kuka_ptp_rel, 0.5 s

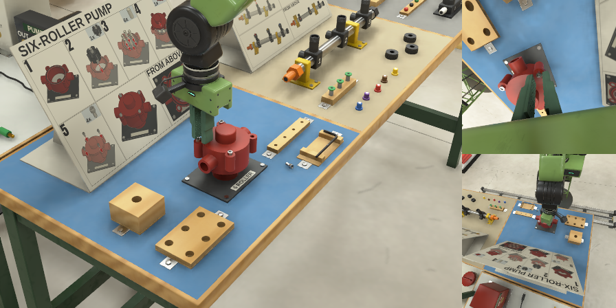R joints -7 34 107 0 38 106, 803 97 85, 0 0 -100, 99 -14 0, 15. Torso joints 586. Camera 179 902 795, 46 -66 -59, -82 -58 1

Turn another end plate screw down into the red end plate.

PTP_REL {A1 -1.27, A2 0.23, A3 -0.67, A4 0.03, A5 0.43, A6 1.25}
GRIP(14.7)
